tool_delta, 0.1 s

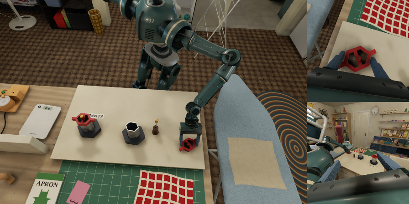R -343 464 1056, 42 12 -90, -87 -24 -43, 110. L 212 925 333, -1 82 -57, -100 1 3, 77. Base. Camera 980, 1 84 55, 100 -2 0

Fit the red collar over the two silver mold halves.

L500500500500500500485 B500500500
